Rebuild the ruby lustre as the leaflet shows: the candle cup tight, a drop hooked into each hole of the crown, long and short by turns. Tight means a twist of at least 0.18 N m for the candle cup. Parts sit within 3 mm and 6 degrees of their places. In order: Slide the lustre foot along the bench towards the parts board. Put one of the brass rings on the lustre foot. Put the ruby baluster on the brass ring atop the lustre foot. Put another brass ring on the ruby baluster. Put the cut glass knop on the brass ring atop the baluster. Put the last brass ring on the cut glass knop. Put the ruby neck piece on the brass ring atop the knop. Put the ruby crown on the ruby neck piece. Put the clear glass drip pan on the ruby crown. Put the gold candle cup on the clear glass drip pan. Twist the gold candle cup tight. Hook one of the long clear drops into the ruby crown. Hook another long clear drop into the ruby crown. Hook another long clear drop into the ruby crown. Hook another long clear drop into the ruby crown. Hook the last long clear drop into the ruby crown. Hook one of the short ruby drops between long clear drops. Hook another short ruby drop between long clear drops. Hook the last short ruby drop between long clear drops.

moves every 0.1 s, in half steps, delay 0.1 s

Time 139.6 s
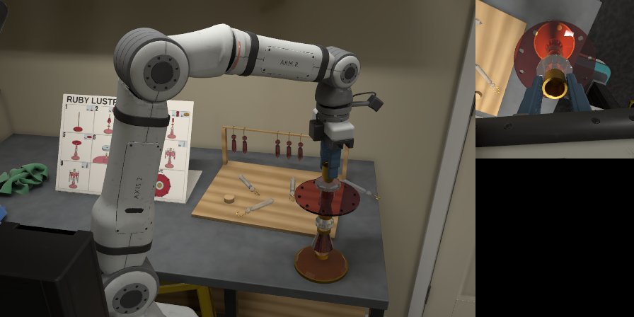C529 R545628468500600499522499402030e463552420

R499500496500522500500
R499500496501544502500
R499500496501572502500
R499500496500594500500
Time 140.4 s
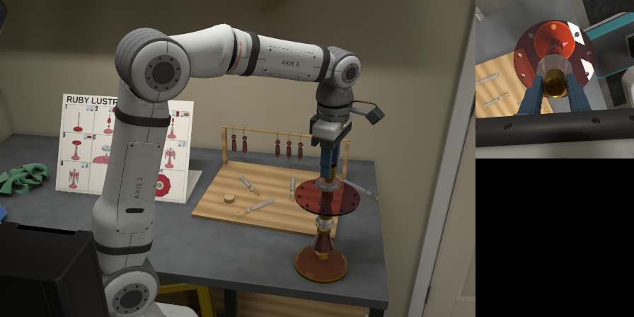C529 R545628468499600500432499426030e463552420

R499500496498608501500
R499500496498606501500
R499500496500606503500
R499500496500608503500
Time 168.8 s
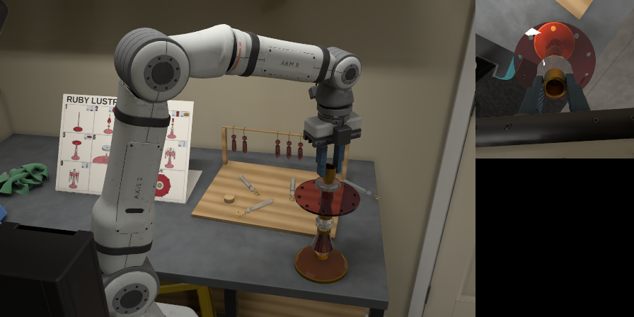C529 R545628468500600500593500537036e463552420

hold
hold
R500496497
R500478497500498500500
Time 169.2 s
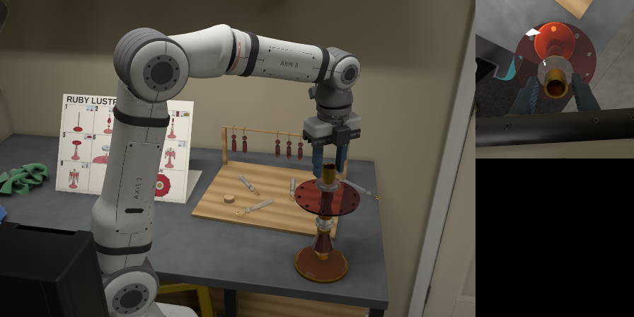C529 R545628468500600500593500536044e463552420

R497460500502494499500
R492456509502486499500
R485462520500474500500
R481472534498458501500
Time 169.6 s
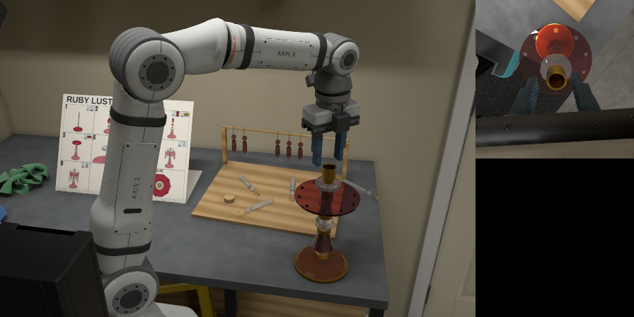C529 R543620470500600501589500546044e461551420

R480478542496444498486
R484484550491436492500
R493490555489434486500
R499494558488432482500
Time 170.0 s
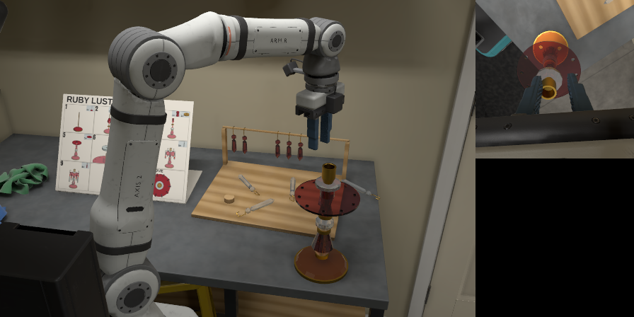C529 R540616479504600497566500575030e461551422

R500494557489432481500
R500494557492432478500
R502494558496434477500
R501494561498434476500
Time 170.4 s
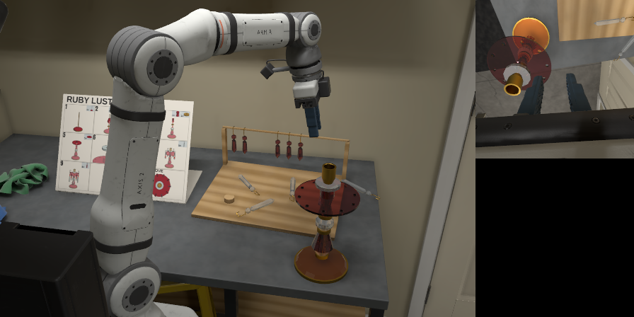C529 R541615493523597497517499599030e459552426

R501492561501434476500
R501492564504432476500
R500492565506432476500
R498494567508432478500
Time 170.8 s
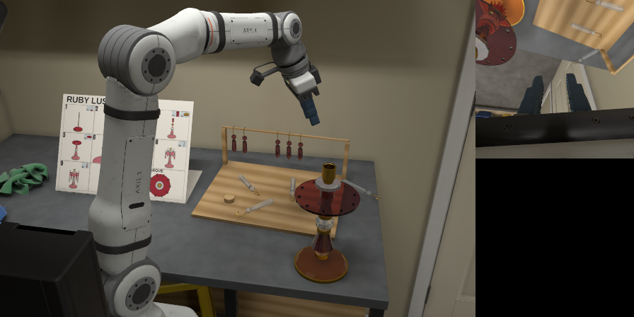C529 R541613505536593510475499597030e456551426

R495496566511432478500
R495508566515434480500
R494522565517434483500
R494546562517438486500
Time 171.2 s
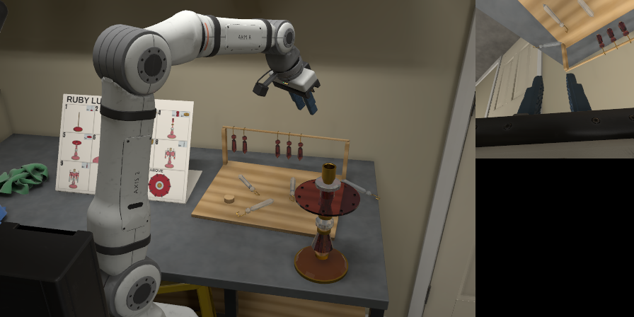C529 R539614522537584539428499570030e455551425

R495568556517442489500
R493592548516450492500
R493610539513458494500
R495626528510468497500
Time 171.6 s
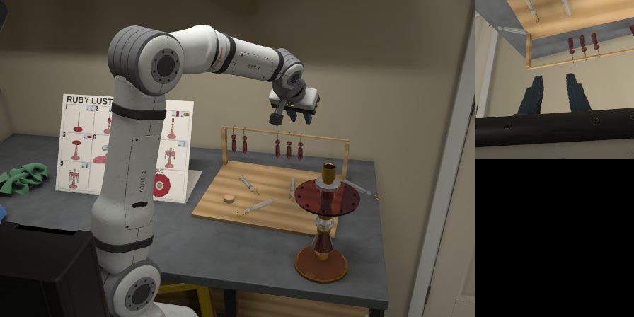C529 R538631533524577559408499539030e462553430

R497636521509474498500
R497640515507480499500
R497640513506482498500
R496634511506484498500
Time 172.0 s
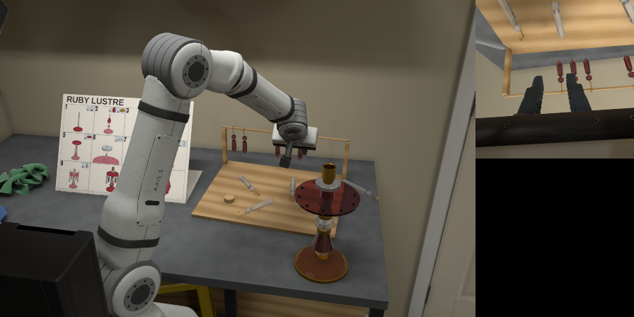C529 R537659537515574566403499524030e474560441

R498622510504484499500
R497592505504488499500
R497560503503492500500
R496528501502496499500
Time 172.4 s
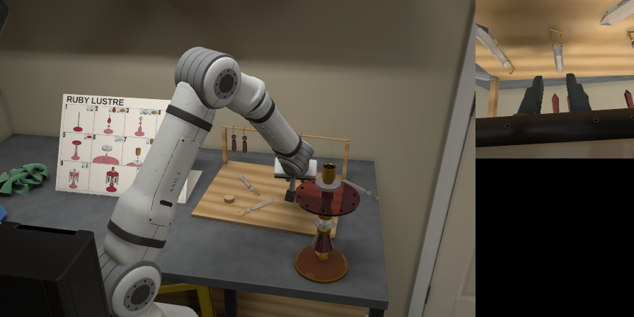C529 R536679539509572569401498515030e483568450

hold
hold
R499502496
hold
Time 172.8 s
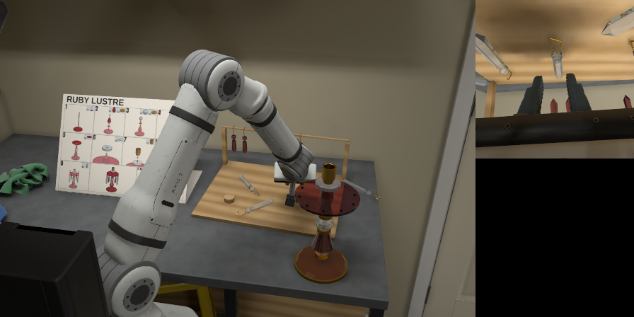C529 R536680540510572569401499515030e484568451

R499502496500500500470
hold
hold
R499502498
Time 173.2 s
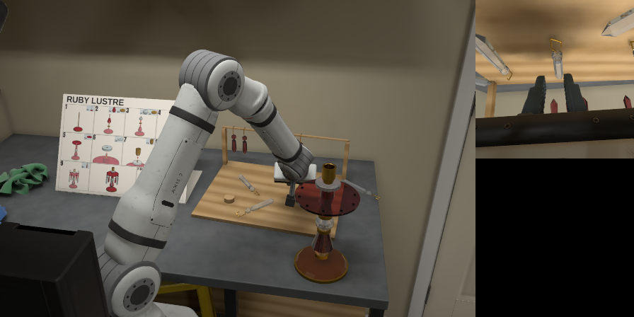C529 R536680539510572569401499515019e484568451

hold
hold
hold
hold
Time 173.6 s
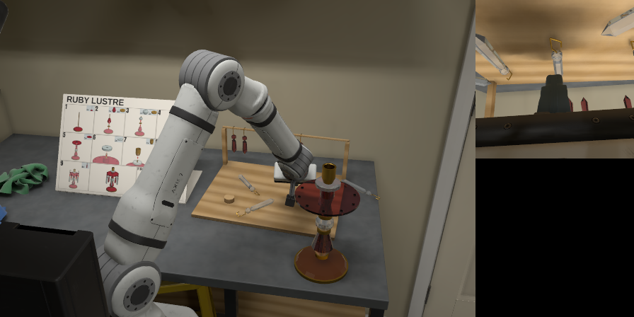C529 R536680540510572569401499515000e484568451

R502506512
R505512527
R507520536
R505522535
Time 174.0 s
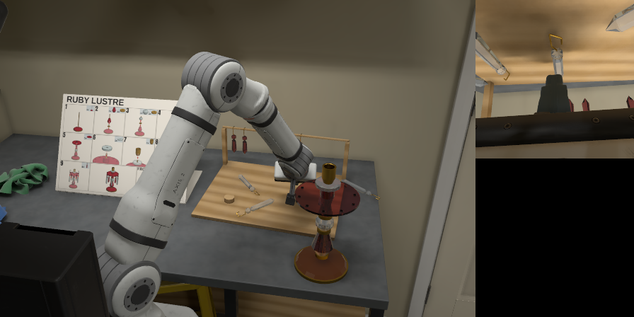C529 R537682545510572569401499515000e485571454

R502524522
R499524511
R491514502
R479506499
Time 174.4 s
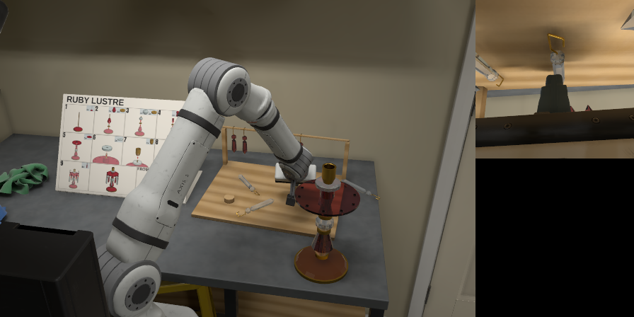C529 R537685548510572569401499515000e487574457

R472508500
R470508501
R472508500
R474506500
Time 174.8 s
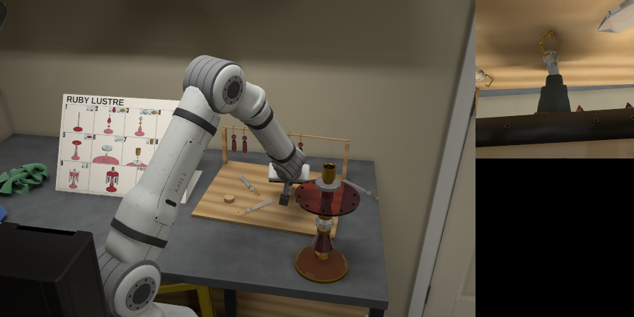C529 R532685549510571569401499515000e484573458

R483498498
R494490492
R499484477
R501486463501500502530
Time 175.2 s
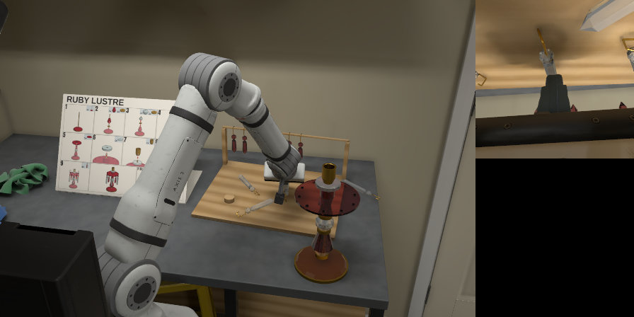C529 R530683548510572569401499515000e482571456

R502490459
R502494462
R501496476
hold
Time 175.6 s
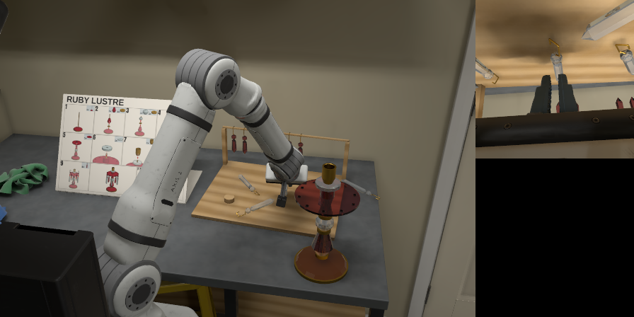C529 R531681541509571569401498515018e482568452

hold
hold
hold
hold
R496512508500498500500
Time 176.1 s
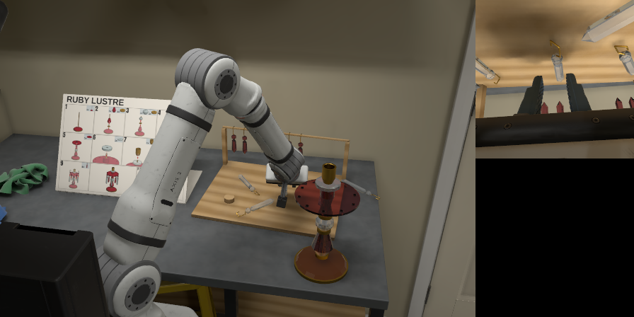C529 R531681541509572569401498515030e482568452

R495522519
R496530527500498500500
R496528524500498500500
R498524520
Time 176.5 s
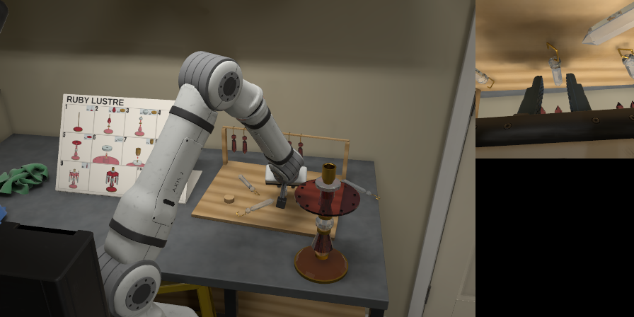C529 R531685545508572569401498514030e484572456

R500518516
R501512507
hold
hold
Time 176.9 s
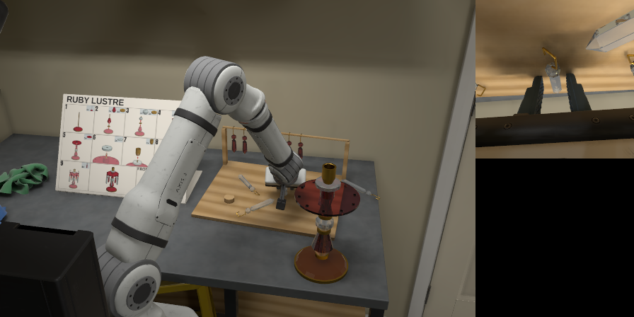C529 R531688549508572569401498513030e485574459

R499502496500500500470
hold
R497502497
hold
hold
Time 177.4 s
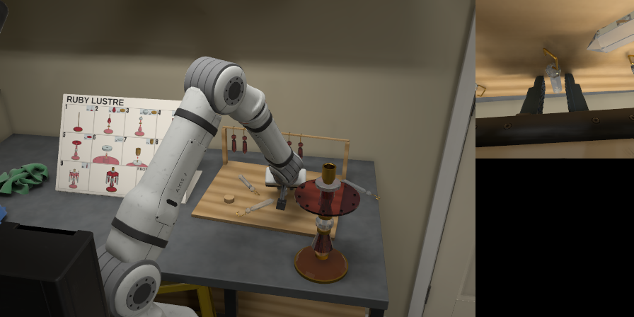C529 R531689548508572569401498513017e485574459

hold
hold
hold
R507484496
R519464497497498500500
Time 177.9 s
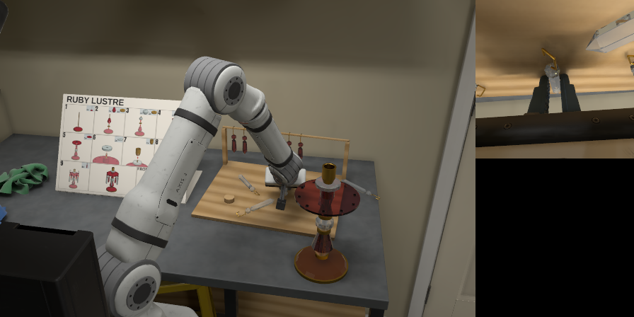C529 R531688548508572569401498513014e485574458

R540448498494498499500
R561444499491498502500
R579438495488502502500
R585432484484506503500
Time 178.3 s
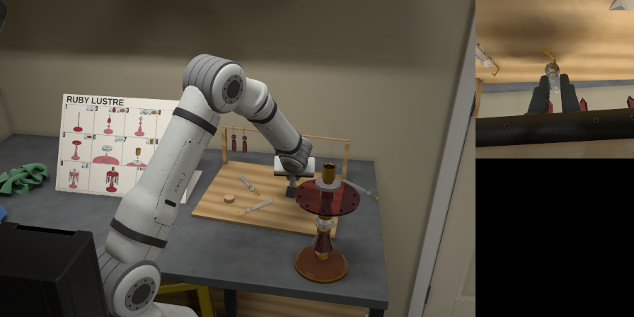C529 R540678549506575566401498512014e486572455

R577434465480518504500
R566444445475528505500
R551454429474538506500
R539460418471546509500
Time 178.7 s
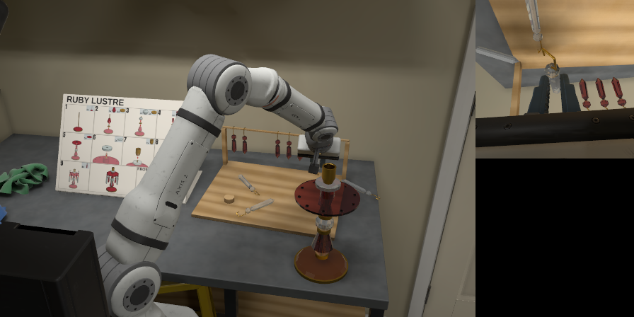C529 R556665541512584552403498526014e486570450

R534464412471550511500
R531464412473550515500
R530466410474550516500
R527464410475548520500
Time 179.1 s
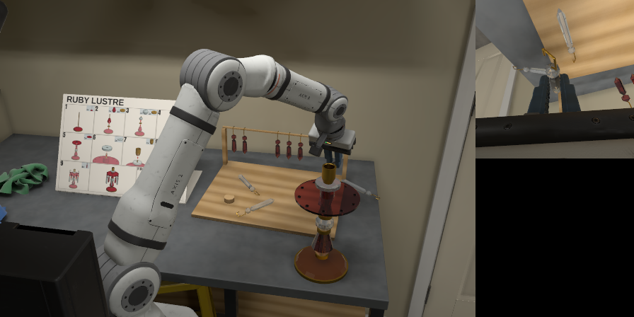C529 R563657524519594529418498558014e485567446

R525464411477548522500
R525464411479550525500
R522466414480550527500
R521464415482548528500
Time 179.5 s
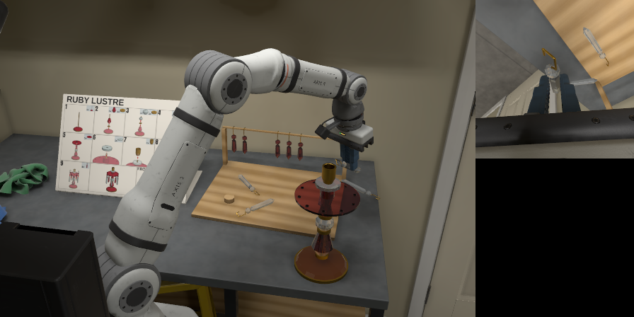C529 R569648507511599509444499583014e490568443

R522464417486548530500
R520464418489550530500
R516468419491550530500
R513472422494552531500
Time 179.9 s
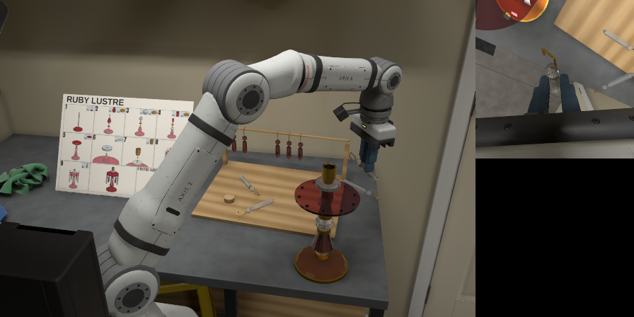C529 R574640490491600498476500597014e498573440

R508482426498554533500
R505490431501556533500
R498500434504558530500
R493508438507560528500
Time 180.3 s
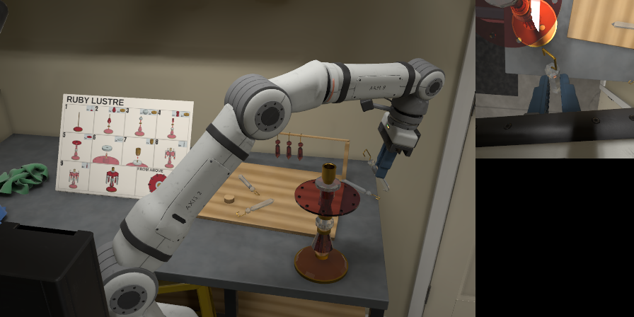C529 R576636476470595505515500599014e506577433

R488518442509562526500
R486526449512562524500
R481536456515562521500
R478540458517560520500
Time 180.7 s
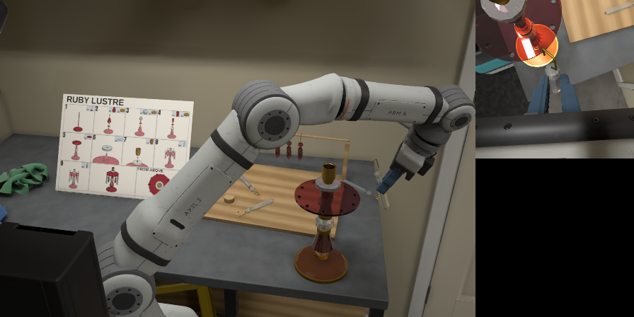C529 R574640465460587527557500582014e506574422

R478544461517560517500
R481546461517560514500
R481544461517560512500
R482542463518556509500
